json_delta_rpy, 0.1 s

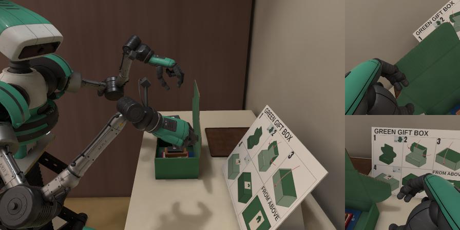R 601 -176 228, 8 59 -80, 99 -14 0, 47, tips 15 15 124, 24 75 125, 6 79 125, -10 40 66, -22 39 60. L 589 133 306, 31 -3 -95, -94 12 -31, 31, tips 15 -24 124, 24 -70 125, 6 -69 125, -10 -40 66, -21 -39 60. Base. Camera 582 -920 626, 0 92 -39, 100 -1 -1

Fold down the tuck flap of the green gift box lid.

{"right": {"position": {"x": 16.9, "y": 6.2, "z": 0.2}, "rotation": {"roll": 4.4, "pitch": -0.6, "yaw": -0.9}, "grip": 0.34, "thumb": {"thumb_x": 0.0, "thumb_y": 2.1, "thumb_z": 0.0}}, "left": {"position": {"x": 19.0, "y": -13.0, "z": 14.9}, "rotation": {"roll": -0.1, "pitch": 0.5, "yaw": 1.8}, "grip": 0.26}}
